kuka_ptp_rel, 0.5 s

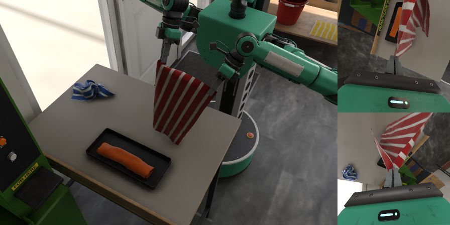R joints 133 22 -96 90 -71 90 -78, 575 -42 1245, 40 4 -91, 51 82 26, 3. L joints 117 49 -81 113 -84 83 -10, 559 162 1179, 50 -26 -82, -86 -26 -44, 2. Torso joints 537. Base. Camera 1279 500 1941, -54 -39 -75, -59 80 0

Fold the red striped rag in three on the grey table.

R: PTP_REL {A1 -2.05, A2 -2.01, A3 1.86, A4 -1.92, A5 -2.32, A6 0.86, A7 -18.63}
R: GRIP(5.2)
L: PTP_REL {A1 3.81, A2 -1.92, A3 -0.81, A4 -4.15, A5 0.47, A6 7.63, A7 -5.06}
L: GRIP(0.2)
